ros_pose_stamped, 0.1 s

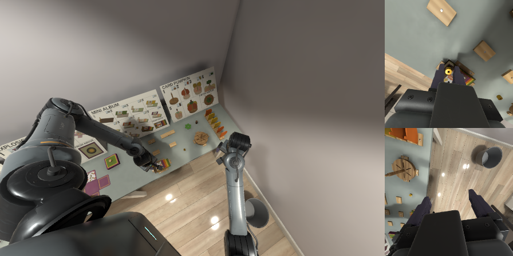R 463 5 226, 0 0 -100, 0 -100 0, 94. L 176 341 41, 0 0 -100, 100 6 0, 24. Base. Camera 209 38 924, 35 27 -90, 62 -79 0
right_pose: {position: {x: 0.4633, y: 0.0052, z: 0.2264}, orientation: {x: -1.000, y: 0.000, z: 0.000, w: 0.000}}
right_gripper: {position: 0.0940}
left_pose: {position: {x: 0.1756, y: 0.3414, z: 0.0410}, orientation: {x: -0.686, y: -0.728, z: 0.000, w: 0.000}}
left_gripper: {position: 0.0238}
base: {forward: 0.0000, left: 0.0000, turn_left: 0.000}

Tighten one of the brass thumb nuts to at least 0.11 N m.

left_pose: {position: {x: 0.1755, y: 0.3415, z: 0.0411}, orientation: {x: -0.685, y: -0.728, z: 0.000, w: 0.000}}
left_gripper: {position: 0.0290}
base: {forward: -0.0001, left: 0.0002, turn_left: 0.000}
